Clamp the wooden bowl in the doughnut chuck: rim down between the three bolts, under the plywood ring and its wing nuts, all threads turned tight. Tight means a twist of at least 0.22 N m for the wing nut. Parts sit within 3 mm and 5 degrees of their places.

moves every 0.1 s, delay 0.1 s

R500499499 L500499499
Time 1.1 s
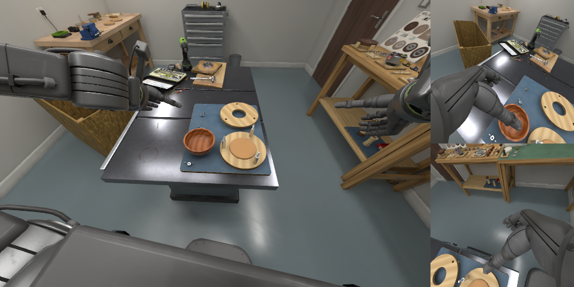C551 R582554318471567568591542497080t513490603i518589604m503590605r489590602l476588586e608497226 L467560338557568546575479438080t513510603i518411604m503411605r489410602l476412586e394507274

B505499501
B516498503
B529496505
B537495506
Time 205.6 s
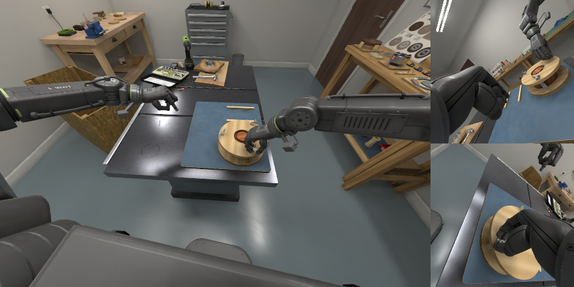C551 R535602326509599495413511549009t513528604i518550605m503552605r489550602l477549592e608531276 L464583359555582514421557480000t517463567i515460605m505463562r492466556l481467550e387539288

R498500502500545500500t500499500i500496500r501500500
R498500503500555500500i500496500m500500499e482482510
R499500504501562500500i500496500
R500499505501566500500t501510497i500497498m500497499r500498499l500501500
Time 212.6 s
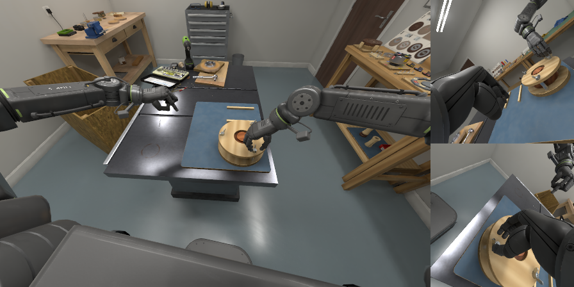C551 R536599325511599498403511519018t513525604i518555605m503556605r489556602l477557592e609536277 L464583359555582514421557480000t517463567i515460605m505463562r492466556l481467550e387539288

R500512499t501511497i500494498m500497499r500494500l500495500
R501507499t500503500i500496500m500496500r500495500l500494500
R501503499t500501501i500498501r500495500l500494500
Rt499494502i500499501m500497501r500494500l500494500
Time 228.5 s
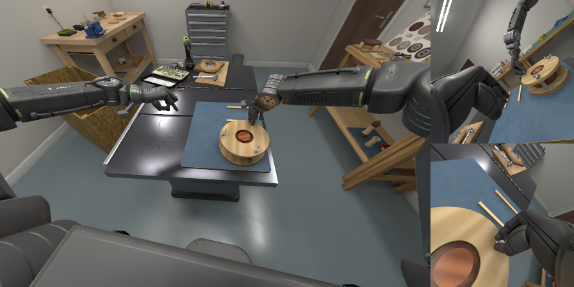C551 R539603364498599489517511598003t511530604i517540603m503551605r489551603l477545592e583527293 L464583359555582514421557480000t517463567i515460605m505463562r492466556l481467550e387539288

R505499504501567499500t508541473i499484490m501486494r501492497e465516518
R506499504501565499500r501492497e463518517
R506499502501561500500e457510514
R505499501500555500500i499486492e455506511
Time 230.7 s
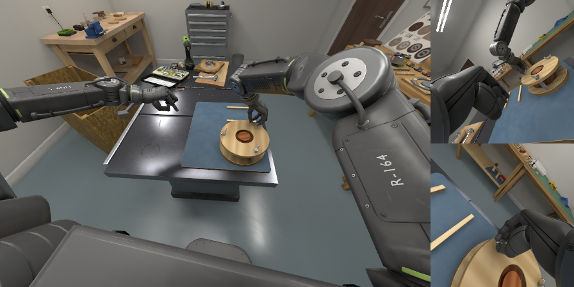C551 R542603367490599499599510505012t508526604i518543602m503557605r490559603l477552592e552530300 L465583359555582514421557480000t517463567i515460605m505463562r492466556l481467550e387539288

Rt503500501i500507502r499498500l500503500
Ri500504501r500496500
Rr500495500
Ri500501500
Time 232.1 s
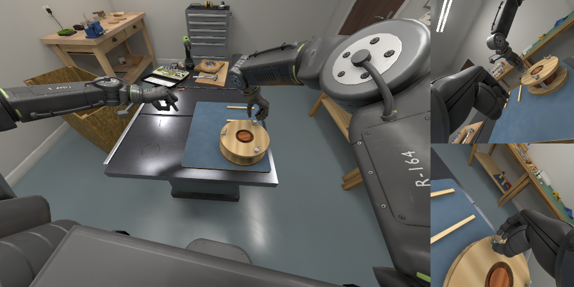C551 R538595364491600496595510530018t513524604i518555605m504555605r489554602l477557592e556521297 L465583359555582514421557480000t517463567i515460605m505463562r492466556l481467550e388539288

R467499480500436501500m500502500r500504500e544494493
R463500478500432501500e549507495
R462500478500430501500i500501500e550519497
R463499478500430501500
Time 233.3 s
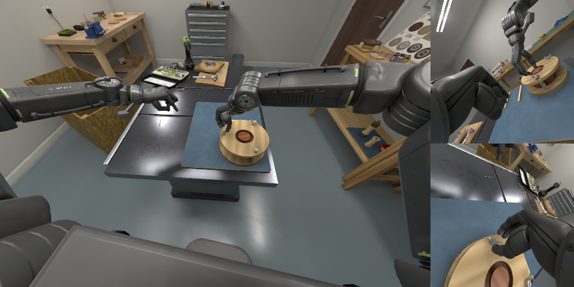C551 R508596347508599493436511576022t513522604i518557605m504557605r489557602l477559592e582531294 L464583359555582514421557480000t517463567i515460605m505463562r492466556l481467550e387539288

R496505496
hold
hold
hold
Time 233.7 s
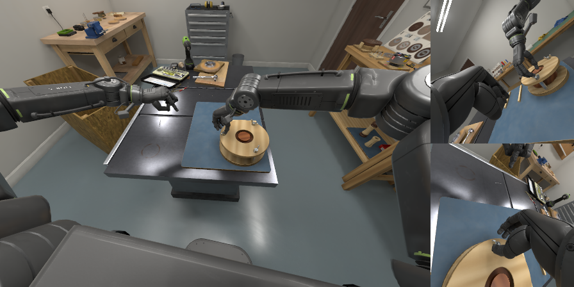C551 R507597347508599493431510571022t513522604i518557605m504557605r489557602l477559592e583533295 L464583359555582514421557480000t517463567i515460605m505463562r492466556l481467550e387539288

hold
R502501501500501500500i500499500r500499500
R502503503500502500500t500501500i500498500m500499500r500498500l500499500
R502509502t500505499
R501514501500502500500t500502500m500498500l500498500
R501515499t500505499i500498499m500498499r500499500e496506503
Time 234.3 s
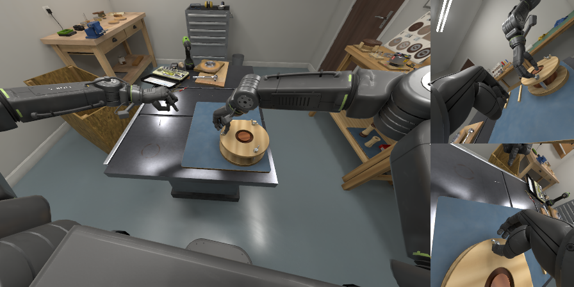C551 R508599348508599493432511572018t513525604i518555605m504556605r489556602l476558592e582534296 L464583359555582514421557480000t517463567i515460605m505463562r492466556l481467550e387539288

R500512499t501512497i499494499m500496499r500495500l500494500e496503502
R500507499500504500500t500502500i500497500m500495500r500496500
R500502499500508500500t499500502i500498501r500496500l501494500
R500500500500515500500t499494502i500498501m500501501r500496500l501494500
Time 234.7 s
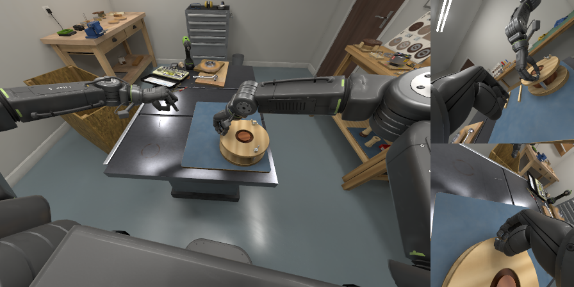C551 R507603348507599492433511574008t513530603i517551604m504552605r489552602l476553592e581534296 L464583359555582514421557480000t517463567i515460605m505463562r492466556l481467550e387539288

R500500500500523500500i500496500r500496500l500494500
R500500501500535500500t500497500i500495500r500495500l500494500
R500500502500546500500i500495500r501500500
R501499504501556500500i500495500r500499499e467488506
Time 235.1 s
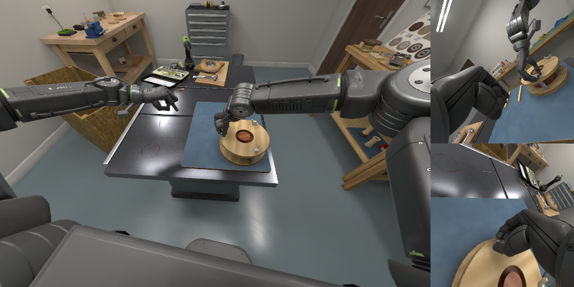C551 R507603348505599490458511590012t512525605i518547605m504553606r489550603l477545592e576531297 L465583359555582514421557480000t517463567i515460605m505463562r492466556l481467550e387539288

R503500504501563500500t501505499i500495499m500498499r500497499l500501500e460490507
R504500505501566500500t503523492i499491495m500494497r500496498e454495508
R505499504501567499500t505537481i499484491m500489495r501494498e456504508
R505499504501565499500t506538478i499485491m500489495r501493497e459513508
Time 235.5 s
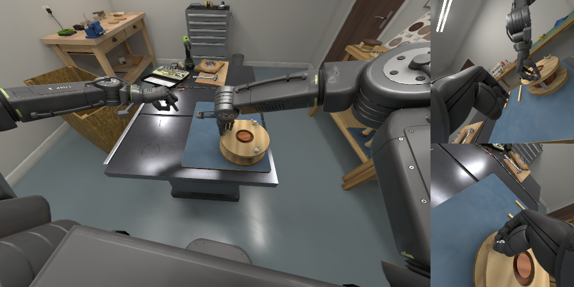C551 R507603350497599489526511596003t513529604i517540603m503551605r489551602l477545592e564528299 L465583359555582514421557480000t517463567i515460605m505463562r492466556l481467550e388539288

R506499503501561499500t504530484i500490494m500490496r500495498e456505504
R506499501500554500500t506533481i500487493m501489495r500494498e453493498
R506499499500548500500t507536477i500486492m501488495e451487494
R505499499500541500500t508538475i500486491m501487494r501493497e454489492
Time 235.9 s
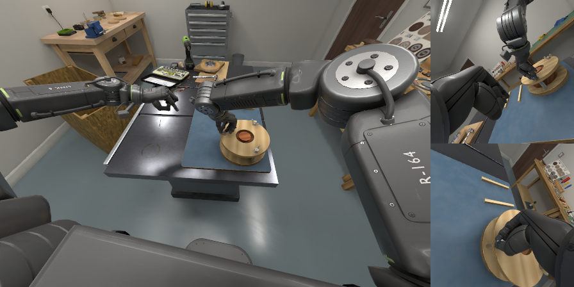C551 R508603352492599493580511559002t511530604i516539602m503551605r490552602l477545592e549528299 L465583359555582514421557480000t517463567i515460605m505463562r492466556l481467550e388539288

R505499498501536500500e458493492
R505499498501530500500i499487492e463496492
R505499498501525500500i499489494e468499493
R503498498500517500500e478501494
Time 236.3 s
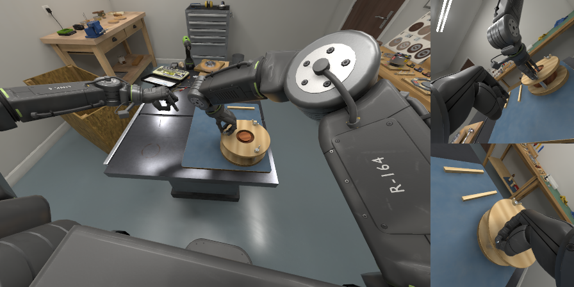C551 R510603352490599497597510523001t507530603i517536601m504552605r491554602l477545592e537525296 L465583358555582514421557480000t517463567i515460605m505463562r492466556l481467550e388539288

Rt514538474i499493495
hold
R502499498t516538475i499494496m500485493r499489496
hold
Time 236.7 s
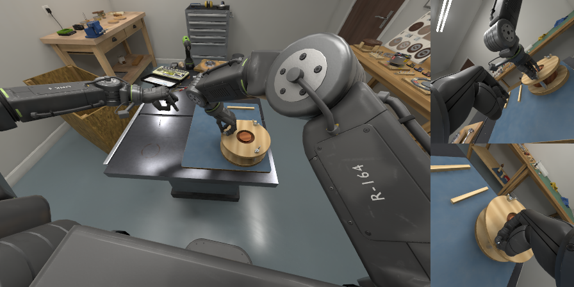C551 R510603352490600498599510512000t506531603i517535601m504552605r491556603l477545592e534525295 L465583358555582514421557480000t517463567i515460605m505463562r492466556l481467550e388539287

R501499498500501501500
Rt509522491i499496498m501492497r500495498
Rt499500500i500499500m501500500r501500500
Rt500499500i500501500m501501500r501501500l500501500
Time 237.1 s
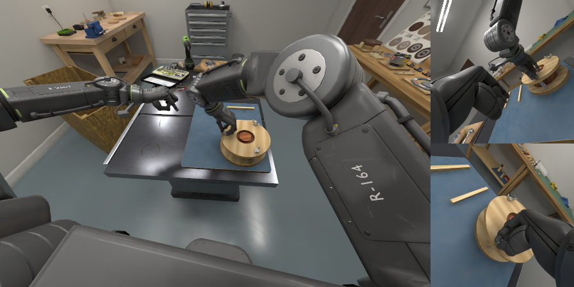C551 R510603352490600499599510512001t507530603i517536601m502552605r490555602l477545592e534525295 L465583359555582514421557480000t517463567i515460605m505463562r492466556l481467550e388539288

Rt500499499m501502500r500502500l500502500
Rt501499500i500502500m500502500r500502500l500503500
Rt501498500i501503500m500503500r500503500l500504500
Rt501497500i501504500m500503500r500504500l500504500
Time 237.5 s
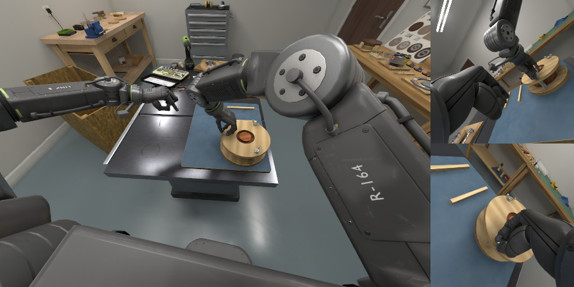C551 R510603352490599498599510511006t506528603i517538601m503555605r491558602l477548592e534525295 L465583359555582514421557480000t517463567i515460605m505463562r492466556l481467550e388539288

hold
Rt501498500i500505501m500499500r500501500l500503500
Rt503499501i500508503m500497500r499497500l500505500
Rt504500501i500509503m500496500r499496500
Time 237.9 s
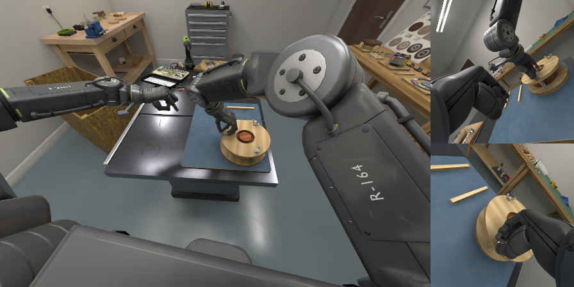C551 R510603352490599498599510511012t507525603i518543602m503557605r491561602l477552592e534525296 L465583359555582514421557480000t517463567i515460605m505463562r492466556l481467550e388539288

Rt504500501i500507502r499495500
Rr500496500
Rr500496499
R501498498500499500500r500496499
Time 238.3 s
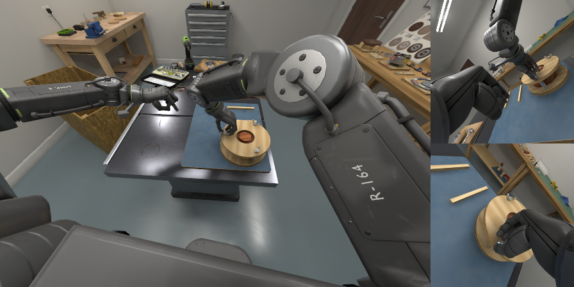C551 R510603352490599498599510511016t511524604i518552605m503554606r490558603l477556592e534525296 L465583359555582514421557480000t517463567i515460605m505463562r492466556l481467550e387539288

R500490498500495500500t502501500r500495499
R501480497500489500500i500501500r500496499l500501500e510487497
R507468496502480499500t502501500i500502501r500496499e524475495
R519463492504472497500t501498500i500504501m500502500r500498499l500502500e541467493
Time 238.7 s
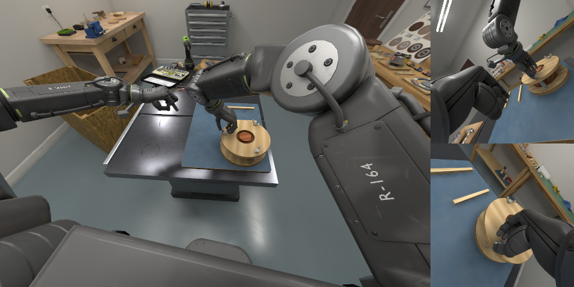C551 R510598352490599498597510522015t513525604i518553605m503553606r490554602l476556592e537520294 L465583359555582514421557480000t517463567i515460605m505463562r492466556l481467550e388539288

R539466487508465494500t500498500r500502500e565462489
R558474482512459492500t500498500m500503500r500503500l500502500e582463482
R570480478515456491500t500497500i500502500m500503500r500504500l500503500e593467473
R574483475516454491500t500498500e599477464
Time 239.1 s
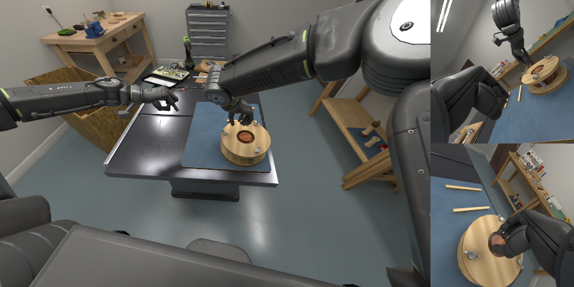C551 R527588348498600507579497561021t513522605i518556606m503557606r490557602l476559592e562508289 L465583359555582514421557480000t517463567i515460605m505463562r492466556l481467550e388539288

R574484472516454491500t500497500i500503500m500503500r500503500l500503500e607494455
R574485472515454490500m500502500e620519445
R573486473515455491500t500496500i500504500m500503500r500503500l500503500e626545430
R572486475516457491500t500498500i500502500m500501500r500502500l500501500e619566414
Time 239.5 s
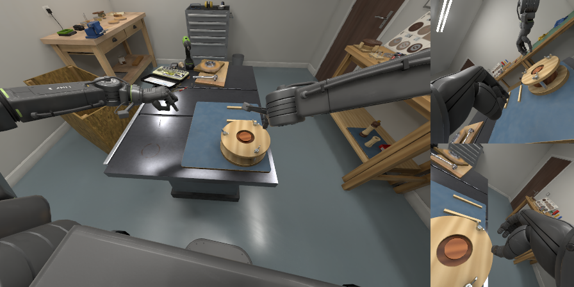C551 R548583342500597522542480589027t513520604i518559606m503559606r490560602l476561592e589506278 L465583359555582514421557480000t517463567i515460605m505463562r492466556l481467550e388539288

R566488477515462492500t500497500i500503500m500503500r500503500l501503500e595574409
R558489480513468492500e567572413
R546491484511475493500t500498500r500502500e541558428
R535494489508481495500m500501500e523543446
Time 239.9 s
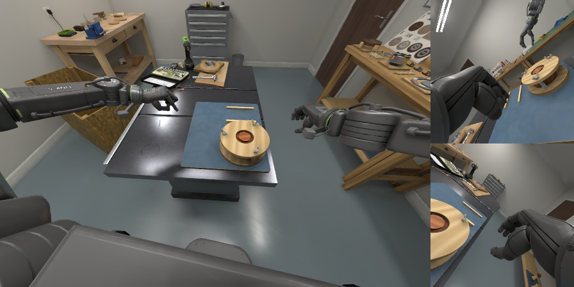C551 R570579335495592538496462592033t512516604i518562606m503562606r490563602l477565592e626533244 L464583359555582514420557480000t517463567i515460605m505463562r492466556l481467550e387539288

R522496494505488497500t500499500
R511498497
hold
hold
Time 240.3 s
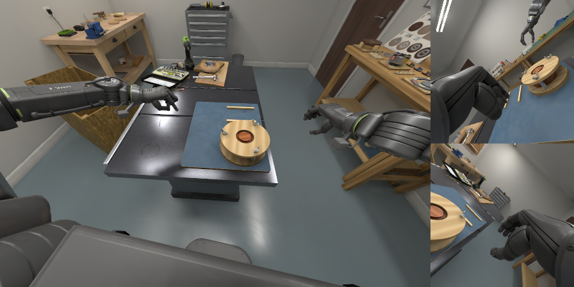C551 R576578333493591541485458590034t512516604i518563606m503563606r490563602l477565592e629539235 L464583359555582514421557480000t517463567i515460605m505463562r492466556l481467550e387539288

hold
Li500499500
Lt500500507i499492502m500500503
Lt498507525i499478504m499498518r500502511l500502505
Lt496527535i499462502m498481535r499493532l500500522
Lt496543527i503459498m498454536r497462545l498479538
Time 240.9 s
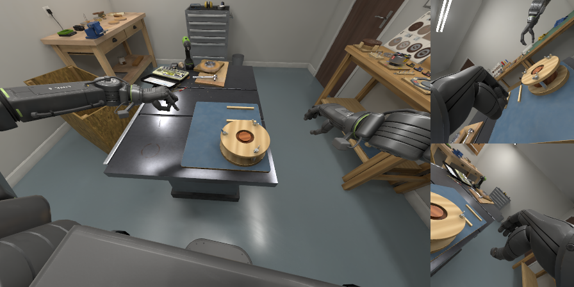C551 R576578333493591541485458590034t512516604i518563606m503563606r490563602l477565592e629539235 L464583359555582514421557480000t516465584i514447608m504463575r492468563l482469554e387539288

Lt497538512i502473497m499456523r498448533l494450531
Lt499524500i503484496l495448512
Lm500485500r500480500l498466496
Lt500504499r500489498l500487495
